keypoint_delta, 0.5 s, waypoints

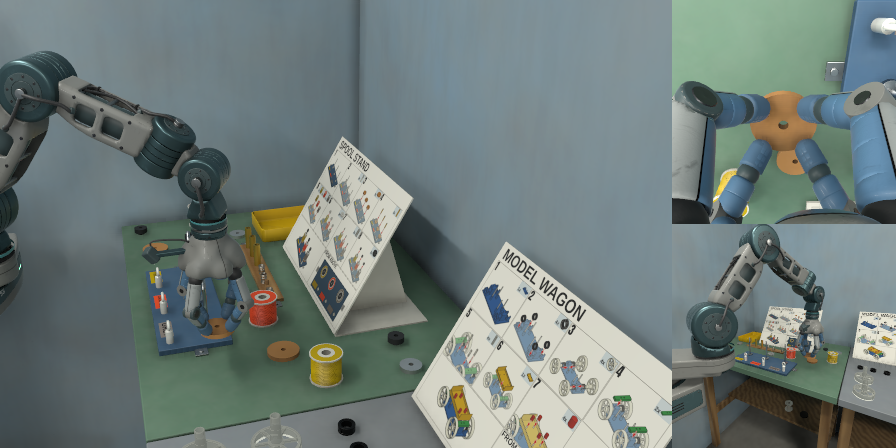R -206 641 1108, 1 100 0, 47 0 88, 38, tips 0 -29 156, 28 0 156, 0 28 156, -29 0 156. Base. Camera 1544, 0 39 92, 100 0 0

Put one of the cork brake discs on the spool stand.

R464443607504501513491501487t500505498i491500496m500490496r509500496
